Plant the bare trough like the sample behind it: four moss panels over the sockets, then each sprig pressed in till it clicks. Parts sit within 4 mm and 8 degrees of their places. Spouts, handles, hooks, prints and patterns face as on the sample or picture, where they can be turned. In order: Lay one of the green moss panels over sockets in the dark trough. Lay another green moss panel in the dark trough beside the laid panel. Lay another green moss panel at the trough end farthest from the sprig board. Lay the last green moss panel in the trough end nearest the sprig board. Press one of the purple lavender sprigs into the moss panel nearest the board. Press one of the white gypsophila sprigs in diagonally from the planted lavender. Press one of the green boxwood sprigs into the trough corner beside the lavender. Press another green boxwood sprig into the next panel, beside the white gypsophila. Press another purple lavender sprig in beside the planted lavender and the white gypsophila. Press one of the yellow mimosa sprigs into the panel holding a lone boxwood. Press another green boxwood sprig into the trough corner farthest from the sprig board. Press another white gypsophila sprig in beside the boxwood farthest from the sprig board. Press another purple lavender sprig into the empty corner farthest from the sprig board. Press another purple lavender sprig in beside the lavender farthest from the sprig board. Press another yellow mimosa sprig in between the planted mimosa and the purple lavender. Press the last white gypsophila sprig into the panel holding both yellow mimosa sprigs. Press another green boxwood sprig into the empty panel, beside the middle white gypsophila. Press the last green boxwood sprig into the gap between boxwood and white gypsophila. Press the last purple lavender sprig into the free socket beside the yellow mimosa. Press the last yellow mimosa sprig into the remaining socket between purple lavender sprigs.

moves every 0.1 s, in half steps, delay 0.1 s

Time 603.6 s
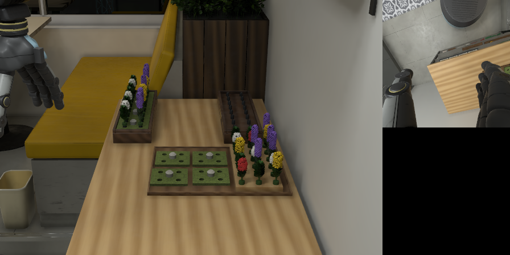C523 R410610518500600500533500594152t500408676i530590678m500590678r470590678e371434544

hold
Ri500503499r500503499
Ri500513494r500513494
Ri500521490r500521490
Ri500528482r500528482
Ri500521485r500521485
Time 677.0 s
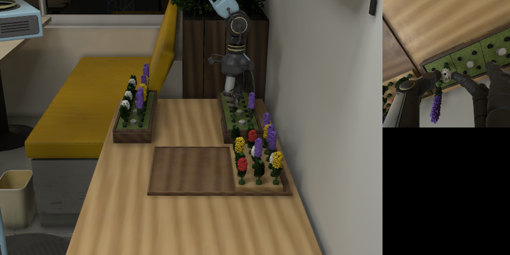C523 R538665692500600499543501590022t500477676i530597676m500522678r470594676e461509685

R500514500
R500510500
R500512500
R500516500
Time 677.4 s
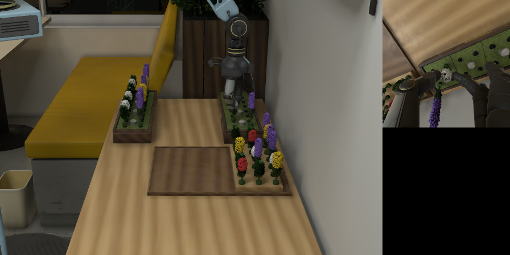C523 R538667692501600499543500590024t500476676i530597676m500523678r470594676e462511685

hold
hold
R500506500
R500498500
R500498500
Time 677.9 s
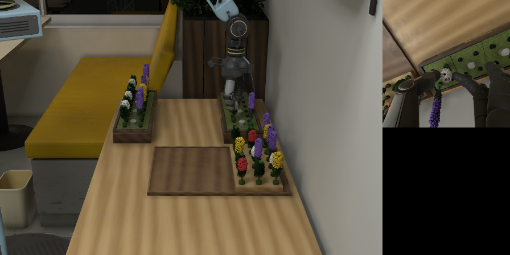C523 R538668692501600499543500590027t500474676i530597676m500524678r470594676e462511685

R500498500
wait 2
R500500500t500506498m500492498
R500502500t500501500m500499500
Rt500499500m500501500
R500500500
R500488500t500499500m500501500e495492509
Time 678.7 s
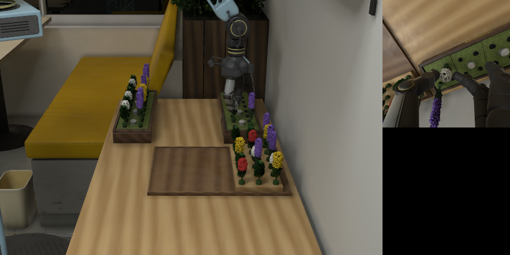C523 R538667692501600499543500590031t500472677i530597676m500526678r470594676e462510684

R499470497t500501500m500499500
R499444481499500497500t500497500m500503500
R496428459498500496500t500494499i500510494m500505500r500511494
R496428426497500494500t500495499i500517490m500504500r500517491
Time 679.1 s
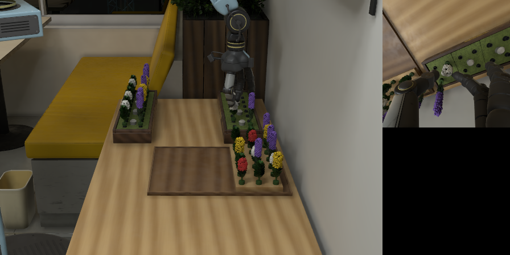C523 R538660689502600499543500590033t500471677i530597676m500527678r470594676e460506685

R494440405497500494500i500516490r500517491
R496456390497500494500i500516489r500516490
R495466387495500493500i500513490r500514489
R494480389496500491500i500510492r500512491
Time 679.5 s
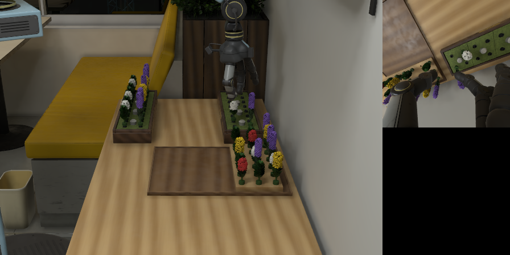C523 R537648667508600496543500590040t500467676i530619662m500530678r470617664e456491673

R493490399496500491500
R495516424497500494500r500504497
R498542455i500501499r500501499
R498572483i500501499
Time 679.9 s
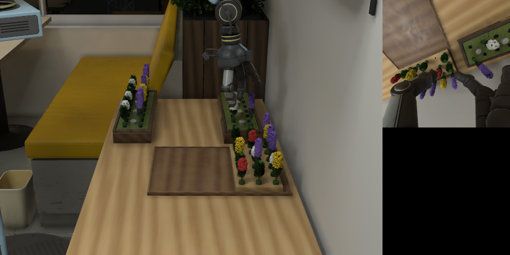C523 R537650651512599495543500590040t500467676i530624658m500530678r470625657e457490664

R500586496
R500574500r500503497
R500550500
R500522500e506516510
